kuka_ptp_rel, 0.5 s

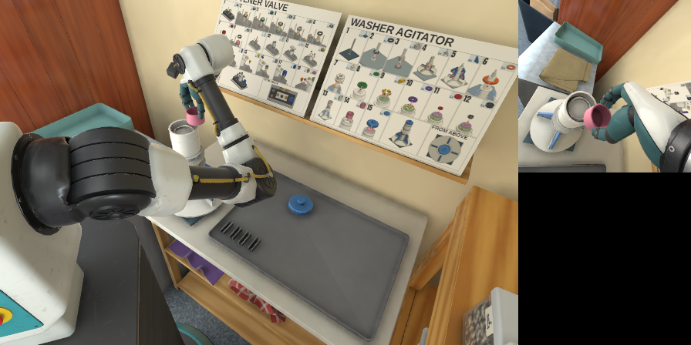R joints 27 43 120 58 -99 4, 472 -322 368, -1 2 -100, 92 40 0, 47, tips 16 13 125, 24 74 125, 6 74 125, -10 43 56, -22 41 51. Torso joints 426. Base. Camera -299 -286 820, 70 -22 -68, -27 -96 3

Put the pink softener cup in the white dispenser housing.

PTP_REL {A1 0.85, A2 -8.81, A3 -0.83, A4 -3.01, A5 -4.28, A6 -8.19}
GRIP(31.9)
